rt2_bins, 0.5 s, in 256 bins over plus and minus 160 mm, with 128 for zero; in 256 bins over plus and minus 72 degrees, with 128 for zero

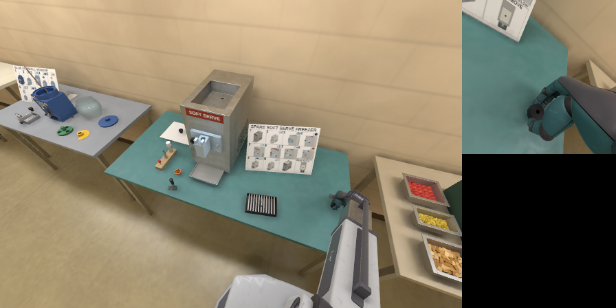R 661 -170 23, -13 2 -99, 98 -12 -13, 26, tips 16 25 122, 24 66 123, 6 66 123, -9 30 73, -16 31 63. Base. Head 21 48. Camera 27 199 961, 62 24 -75, 36 -93 0

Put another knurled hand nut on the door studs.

0 127 129 157 126 125 129 225 128 128 128 128 128 128 128 128 128 128 127 123 128 129 124 128 128 128 128 128
